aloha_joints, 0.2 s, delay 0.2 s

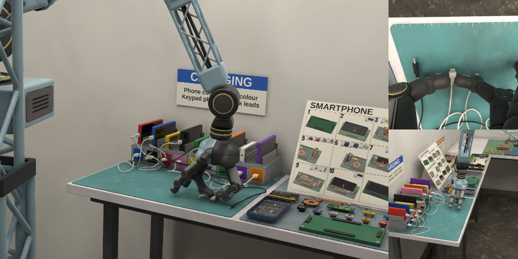R joints 30 59 -22 104 -127 -29 23, 510 -453 12, 6 5 -100, 40 91 7, 5, tips 0 -17 157, 30 112 166, 0 12 160, -30 112 166. Torso joints 644. Camera -938 -542 495, 97 10 -20, 12 -99 5
[0.524, 1.023, -0.382, 1.817, -2.213, -0.507, 0.395, 0.03, 0.000, -0.017, 0.157, 0.030, 0.112, 0.166, 0.000, 0.012, 0.160, -0.030, 0.112, 0.166, 0.644]

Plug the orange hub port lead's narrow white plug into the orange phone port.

[0.523, 0.970, -0.372, 1.887, -2.221, -0.485, 0.323, 0.00, 0.000, -0.012, 0.155, 0.030, 0.105, 0.171, 0.000, 0.004, 0.156, -0.030, 0.105, 0.171, 0.644]
